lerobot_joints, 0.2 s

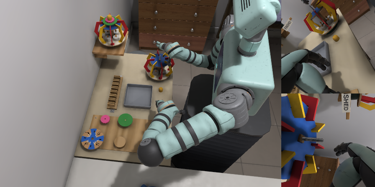R joints 4 12 -17 129 6 -138 60, 344 -328 164, -21 -63 -75, 91 -40 7, 81, tips 12 -27 93, 15 106 93, 3 102 95. L joints 67 55 -103 132 29 -50 75, 290 77 90, 0 0 -100, -50 87 0, 65, tips 13 0 105, 18 -78 106, 4 -78 105. Torso joints 316. Base. Camera 243 674 1082, 15 -56 -81, -97 -25 0
{"right_j1.pos": 3.9, "right_j2.pos": 12.1, "right_j3.pos": -17.2, "right_j4.pos": 128.6, "right_j5.pos": 5.7, "right_j6.pos": -138.4, "right_j7.pos": 60.4, "right_grip.pos": 100, "right_thumb_x.pos": 11.8, "right_thumb_y.pos": -27.4, "right_thumb_z.pos": 93.2, "right_index_x.pos": 14.5, "right_index_y.pos": 105.8, "right_index_z.pos": 92.9, "right_middle_x.pos": 2.8, "right_middle_y.pos": 102.4, "right_middle_z.pos": 95.2, "left_j1.pos": 66.9, "left_j2.pos": 54.7, "left_j3.pos": -103.1, "left_j4.pos": 131.9, "left_j5.pos": 29.3, "left_j6.pos": -49.6, "left_j7.pos": 75.2, "left_grip.pos": 81, "left_thumb_x.pos": 12.8, "left_thumb_y.pos": -0.3, "left_thumb_z.pos": 104.7, "left_index_x.pos": 17.7, "left_index_y.pos": -77.9, "left_index_z.pos": 105.6, "left_middle_x.pos": 3.6, "left_middle_y.pos": -78.0, "left_middle_z.pos": 105.3, "t1.pos": 315.5, "forward.pos": 0.0, "left.pos": 0.0, "turn_left.pos": 0.0}

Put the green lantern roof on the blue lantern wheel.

{"right_j1.pos": 3.9, "right_j2.pos": 12.1, "right_j3.pos": -17.3, "right_j4.pos": 128.6, "right_j5.pos": 5.7, "right_j6.pos": -138.4, "right_j7.pos": 60.4, "right_grip.pos": 100, "right_thumb_x.pos": 12.0, "right_thumb_y.pos": -30.9, "right_thumb_z.pos": 89.4, "right_index_x.pos": 18.1, "right_index_y.pos": 110.3, "right_index_z.pos": 89.6, "right_middle_x.pos": 3.0, "right_middle_y.pos": 110.9, "right_middle_z.pos": 90.9, "left_j1.pos": 66.8, "left_j2.pos": 54.8, "left_j3.pos": -103.1, "left_j4.pos": 131.9, "left_j5.pos": 29.3, "left_j6.pos": -49.6, "left_j7.pos": 75.2, "left_grip.pos": 81, "left_thumb_x.pos": 12.9, "left_thumb_y.pos": -0.4, "left_thumb_z.pos": 105.2, "left_index_x.pos": 17.8, "left_index_y.pos": -77.8, "left_index_z.pos": 105.7, "left_middle_x.pos": 3.6, "left_middle_y.pos": -78.0, "left_middle_z.pos": 105.3, "t1.pos": 315.5, "forward.pos": 0.0, "left.pos": 0.0, "turn_left.pos": 0.0}
